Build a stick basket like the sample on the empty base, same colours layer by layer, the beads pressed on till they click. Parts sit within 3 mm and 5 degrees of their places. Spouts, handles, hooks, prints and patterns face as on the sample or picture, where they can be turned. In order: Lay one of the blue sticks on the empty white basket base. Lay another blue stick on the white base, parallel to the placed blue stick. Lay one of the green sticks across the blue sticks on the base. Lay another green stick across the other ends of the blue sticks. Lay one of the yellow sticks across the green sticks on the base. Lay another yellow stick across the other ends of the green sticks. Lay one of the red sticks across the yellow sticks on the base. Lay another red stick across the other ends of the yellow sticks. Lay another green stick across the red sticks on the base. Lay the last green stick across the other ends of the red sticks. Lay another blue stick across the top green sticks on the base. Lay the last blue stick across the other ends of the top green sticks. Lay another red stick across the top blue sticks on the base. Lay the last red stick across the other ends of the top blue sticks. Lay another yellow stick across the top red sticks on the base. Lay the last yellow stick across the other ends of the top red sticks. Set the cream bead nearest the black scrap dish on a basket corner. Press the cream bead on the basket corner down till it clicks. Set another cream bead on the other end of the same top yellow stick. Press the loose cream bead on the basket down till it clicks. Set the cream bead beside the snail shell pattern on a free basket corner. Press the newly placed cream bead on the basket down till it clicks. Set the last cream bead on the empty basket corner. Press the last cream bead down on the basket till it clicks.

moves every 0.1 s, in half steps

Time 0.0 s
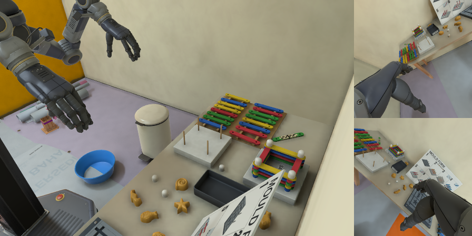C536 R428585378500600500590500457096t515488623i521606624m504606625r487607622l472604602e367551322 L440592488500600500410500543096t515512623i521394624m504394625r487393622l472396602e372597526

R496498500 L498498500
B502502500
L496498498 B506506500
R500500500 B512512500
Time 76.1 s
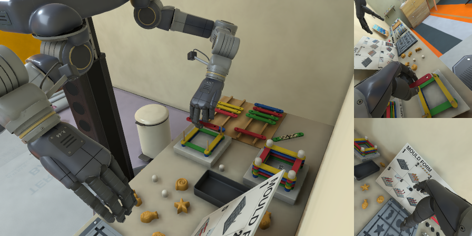C536 R462585320500600500590500457096t515488623i521606624m504606625r487607622l472604602e381580354 L509619410500600500560499580013t515468624i524439626m507439625r491459565l479461558e541582505

L449518486e495510482
L472518494
L490508499
hold
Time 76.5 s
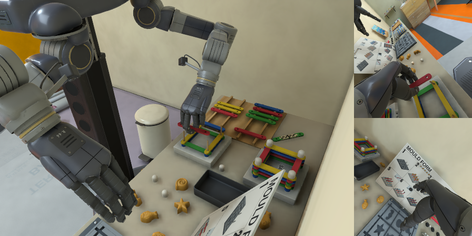C536 R462585320500600500590500457096t515488623i521606624m504606625r487607622l472604602e381580354 L504622409500600500559500581013t515468624i524439626m507439625r491459565l479461558e540583502

hold
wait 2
L500500506
hold
hold
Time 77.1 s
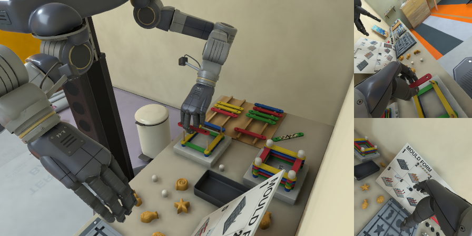C536 R462585320500600500590500457096t515488623i521606624m504606625r487607622l472604602e381580354 L504622409500600500559500581013t515468624i524439626m507439625r491459565l479461558e540584503

hold
L504510502500498500500
L508520503
L508524503500496500500
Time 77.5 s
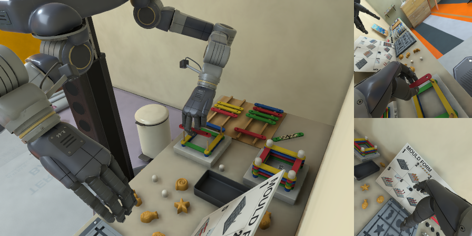C536 R462585320500600500590500457096t515488623i521606624m504606625r487607622l472604602e381580354 L505625409500600500558500581013t515468624i524439626m507439625r491459565l479461558e539585503

L506522502
L502518500
L498514498
L496510500
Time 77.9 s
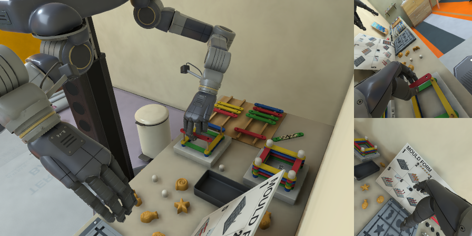C536 R462585320500600500590500457096t515488623i521606624m504606625r487607622l472604602e381580354 L506629409500600500557500582013t515468624i524439626m507439625r491459565l479461558e538587504

L498506502
L500504504
L500504504
hold
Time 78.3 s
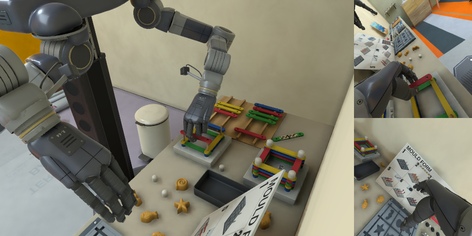C536 R462585320500600500590500457096t515488623i521606624m504606625r487607622l472604602e381580354 L506631409500600500557500582013t515468624i524439626m507439625r491459565l479461558e538588504

hold
hold
hold
L500498500500502500500
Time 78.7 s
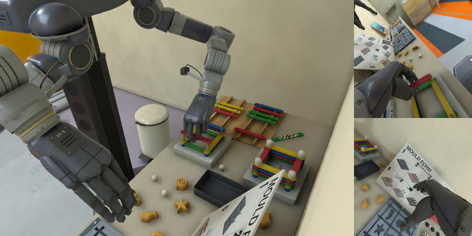C536 R462585320500600500590500457096t515488623i521606624m504606625r487607622l472604602e381580354 L506631409500600500557500582013t515468624i524439626m507439625r491459565l479461558e538588504

L500500500502502504500
L500502502504500506500
hold
hold
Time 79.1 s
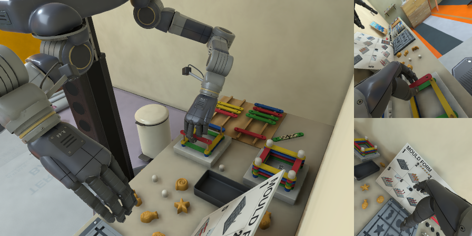C536 R462585320500600500590500457096t515488623i521606624m504606625r487607622l472604602e381580354 L506631409497600502558500582013t515468624i524439626m507439625r491459565l479461558e538588503

hold
L498516502
L500532502e496510500
L500538502e494512502
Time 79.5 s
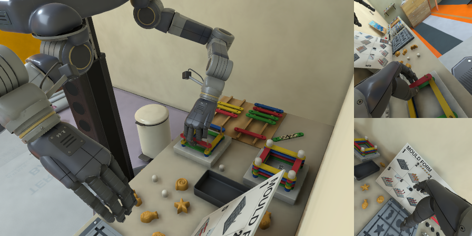C536 R462585320500600500590500457096t515488623i521606624m504606625r487607622l472604602e381580354 L506636409497600502558500582013t515468624i524439626m507439625r491459565l479461558e537590503

L500532502e494514502
L500518504
hold
L498500502
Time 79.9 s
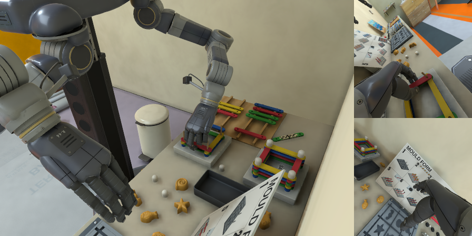C536 R462585320500600500590500457096t515488623i521606624m504606625r487607622l472604602e381580354 L506639409497600502558500582013t515468624i524439626m507439625r491459565l479461558e537592504

hold
hold
L500498502
Lt500499500i500501500
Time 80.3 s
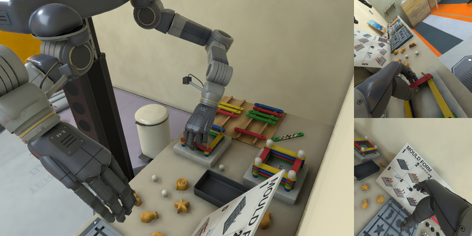C536 R462585320500600500590500457096t515488623i521606624m504606625r487607622l472604602e381580354 L506639409497600502558500582013t515468624i524439626m507439625r491459565l479461558e536592504

Lt500501500i500501500
Lt500502500i500498500m500498500
Lt500503500i500497500m500497500
Lt500503500i500495500m500496500
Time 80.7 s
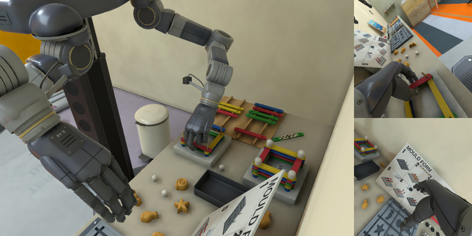C536 R462585320500600500590500457096t515488623i521606624m504606625r487607622l472604602e381580354 L506639409497600502558500582018t515470625i524437626m507437625r491459565l479461558e537592504

Li500495500m500498500
Li500497499r500500501l500500501
Li500500499
L498486502
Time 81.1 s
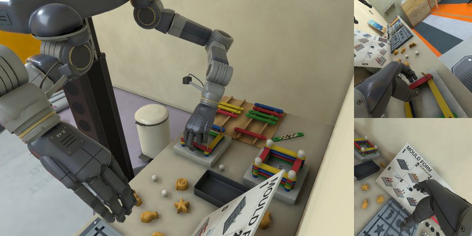C536 R462585320500600500590500457096t515488623i521606624m504606625r487607622l472604602e381580354 L506639409497600502558500582022t515472625i524434625m507435625r491459566l479461559e537592504

L498462502
L506436504
L515416509e518456499
L539426517
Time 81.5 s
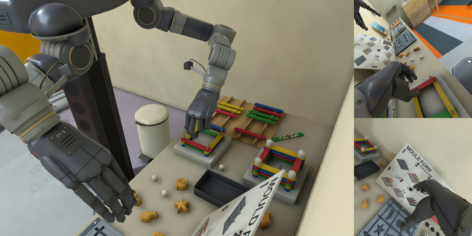C536 R462585320500600500590500457096t515488623i521606624m504606625r487607622l472604602e381580354 L509624410498600502558500582022t515472625i524435625m507435625r491459566l479461559e539586504

L572460528
L594488535500500498500
L601500538498498498500
L599504536e500494526
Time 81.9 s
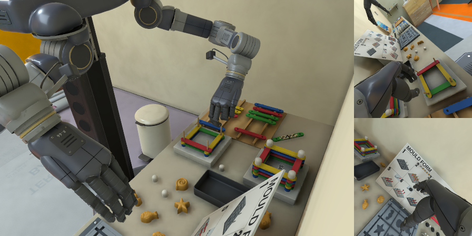C536 R462585320500600500590500457096t515488623i521606624m504606625r487607622l472604602e381580354 L529622416498600501557500582022t515472625i524435625m507435625r491459566l479461559e540584510

L597506536e503490518
L588524533500500498500e499500512
L570554528500498496500e492520505
L549568518e490524499
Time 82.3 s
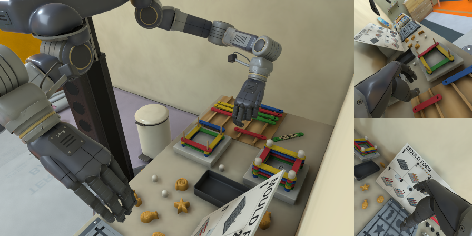C536 R462585320500600500590500457096t515488623i521606624m504606625r487607622l472604602e381580354 L547630422499600501556500583022t515472625i524435625m507435625r491459566l479461559e539584513

L529560512
L511538507
L502516504
hold
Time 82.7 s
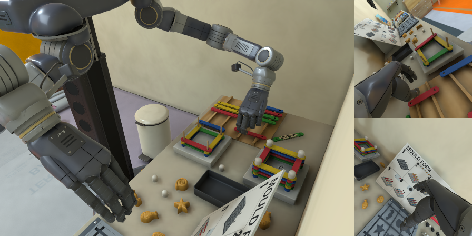C536 R462585320500600500590500457096t515488623i521606624m504606625r487607622l472604602e381580354 L550637423500600501556500583022t515472625i524435625m507435625r491459566l479461559e538588513

L500498502498500500500
hold
hold
L509504517t500499500i500501500
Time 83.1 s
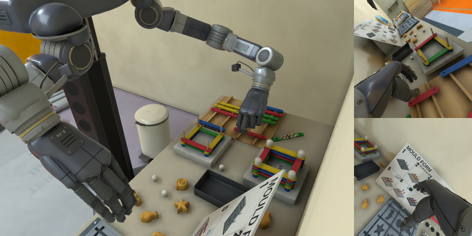C536 R462585320500600500590500457096t515488623i521606624m504606625r487607622l472604602e381580354 L550637423500600500557500583022t515472625i524435625m507435625r491459566l479461559e538588513

L520512532
L519524534
L514534525
L507532515
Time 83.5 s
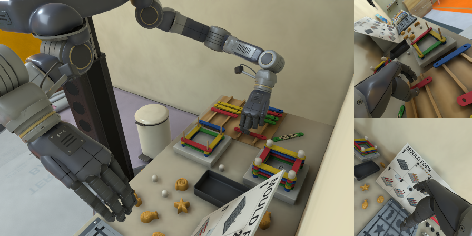C536 R462585320500600500590500457096t515488623i521606624m504606625r487607622l472604602e381580354 L554643429499600500556500583020t515471625i524436625m507435625r491459566l479461559e536591516

L502522506
L498516502e500500498
L498512502
L500506502
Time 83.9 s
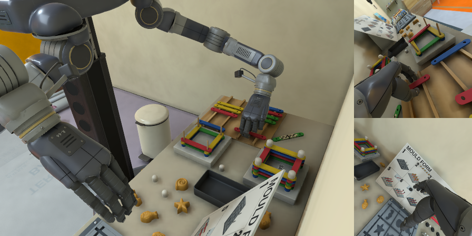C536 R462585320500600500590500457096t515488623i521606624m504606625r487607622l472604602e381580354 L554647429500600500556500583020t515471625i524436625m507435625r491459566l479461559e536592516

hold
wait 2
Lt500494500i500505500m500504501
hold
Lt500494500i500505500m500505500
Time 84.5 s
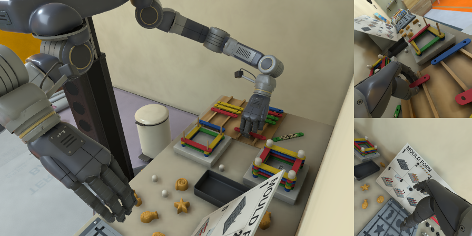C536 R462585320500600500590500457096t515488623i521606624m504606625r487607622l472604602e381580354 L554647429500600500556500583014t515467625i524439626m507438626r491459566l479461559e536592516

Lt500499500i500501500
Lt500498499m500501499
Lr500500499l500500499
L498486502
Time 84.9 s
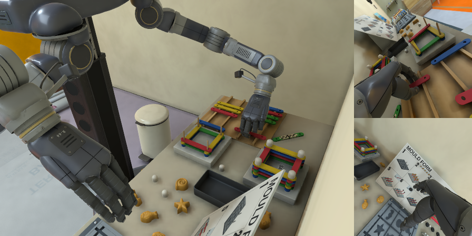C536 R462585320500600500590500457096t515488623i521606624m504606625r487607622l472604602e381580354 L554647429500600500556500583013t515467625i524439626m507439625r491459565l478461559e536592516

L498462502
L494434502
L484412503e515464511
L470402502500502500500e515460513
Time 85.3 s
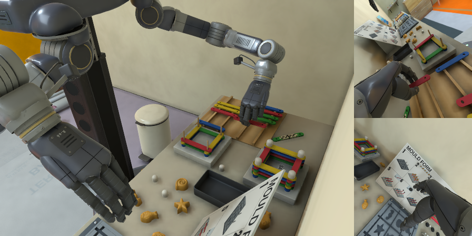C536 R462585320500600500590500457096t515488623i521606624m504606625r487607622l472604602e381580354 L552631429500600500556500583013t515467625i524439626m507438625r491459565l478461558e538587518

L454406500e513464511
L434432497500502500500e505480512
L410466495500502500500e499494514
L398490496500502500500
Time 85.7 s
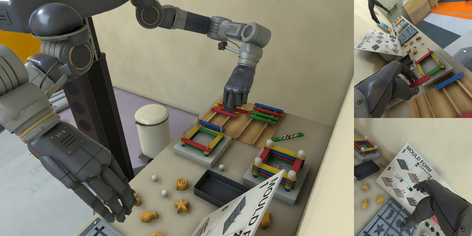C536 R462585320500600500590500457096t515488623i521606624m504606625r487607622l472604602e381580354 L539619428500600500558500582013t515467625i524439626m507438625r491459565l478461558e539582521

L394500496
L408508497
L436518499500502502500
L466520499e496510500
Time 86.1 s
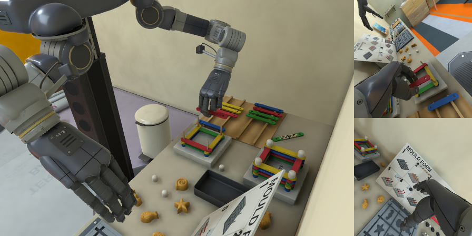C536 R462585320500600500590500457096t515488623i521606624m504606625r487607622l472604602e381580354 L519622428500600500559500581013t515467625i524439626m507438625r491459565l478461558e537586522

L486510501
hold
hold
L502512504498498500500
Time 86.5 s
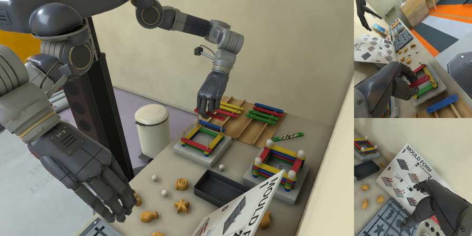C536 R462585320500600500590500457096t515488623i521606624m504606625r487607622l472604602e381580354 L518623427500600500559500581013t515467625i524439626m507438625r491459565l478461558e537586522

L504524506498494500500
L503526508500494500500
L501522508500494500500
L500518502
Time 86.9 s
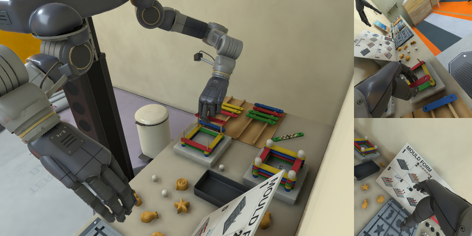C536 R462585320500600500590500457096t515488623i521606624m504606625r487607622l472604602e381580354 L518628429499600500555500584013t515467625i524439626m507438625r491459565l478461558e535589525

L496514498
L496510500
L498506502
L500504502
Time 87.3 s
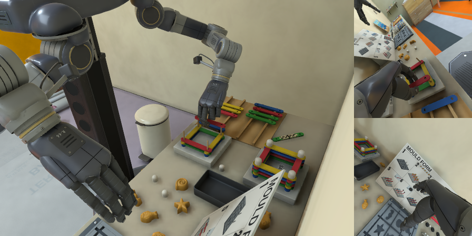C536 R462585320500600500590500457096t515488623i521606624m504606625r487607622l472604602e381580354 L518630428500600500555500584013t515467625i524439626m507438625r491459565l478461558e534591524

L500504502
hold
hold
hold
L500516504
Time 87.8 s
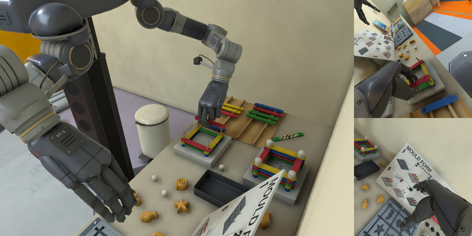C536 R462585320500600500590500457096t515488623i521606624m504606625r487607622l472604602e381580354 L518631428500600500555500584013t515467625i524439626m507438625r491459565l478461558e534591524

L500534504e494510504
L500540502
L500534502
L498520502
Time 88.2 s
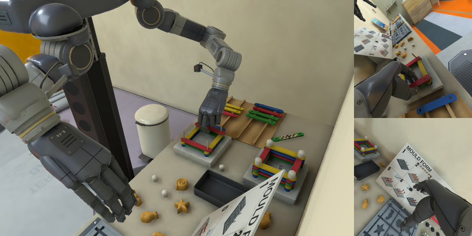C536 R462585320500600500590500457096t515488623i521606624m504606625r487607622l472604602e381580354 L518639428499600500555500584013t515467625i524439626m507438625r491459565l478461558e532594525

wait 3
Lt501499500
Lt501500500i500501500m500501500
Lt500502500i500498500m500498500
Lt500503500i500497500m500497500
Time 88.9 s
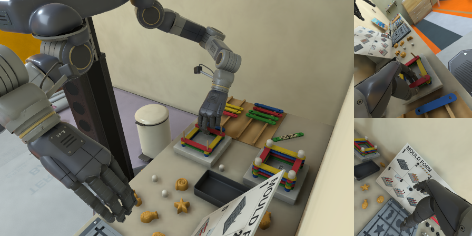C536 R462585320500600500590500457096t515488623i521606624m504606625r487607622l472604602e381580354 L518640428500600500555500584015t515468625i524439626m507438626r491459565l478461558e532594525

Li500497500
Lm500499500
L500486502r500500501l500500501
L500466502
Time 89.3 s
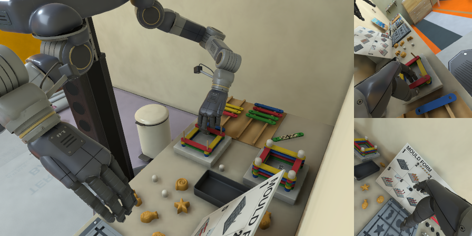C536 R462585320500600500590500457096t515488623i521606624m504606625r487607622l472604602e381580354 L518639428500600500555500584020t515471625i524436626m507436625r491459565l478461558e532594525

L502442504
L508420507e522458496
L529426516500502498500
L560454529500504500500
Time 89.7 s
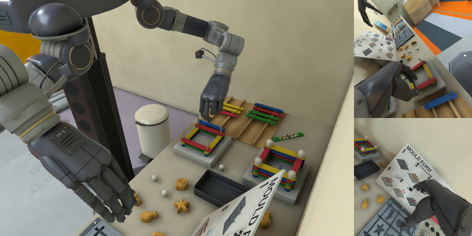C536 R462585320500600500590500457096t515488623i521606624m504606625r487607622l472604602e381580354 L521624429501600500555500583020t515471625i524436626m507436625r491459566l478461559e536587525

L583482539500504500500
L591498543500504500500
L591510543500504500500
L587522541500504500500e500494506
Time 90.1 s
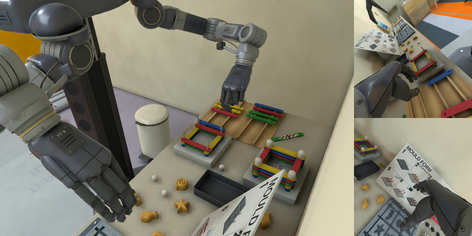C536 R462585320500600500590500457096t515488623i521606624m504606625r487607622l472604602e381580354 L538622436500600500558500582020t515471625i524436626m507436625r491459566l478461559e535585529

L585532539e502494500
L583540539502504500500e503500492
L577546536e505504482
L575552536500502498500e506504480
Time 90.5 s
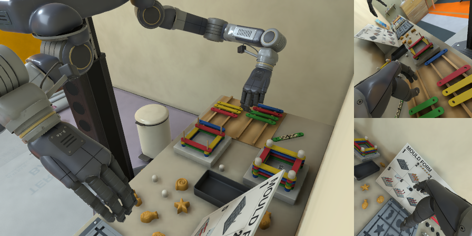C536 R462585320500600500590500457096t515488623i521606624m504606625r487607622l472604602e381580354 L559631445499600500560500580020t515471625i524436626m507436625r491459566l478461559e536585527

L560556529e504508480
L535556519e499514482
L513548509e497514486
L504532504
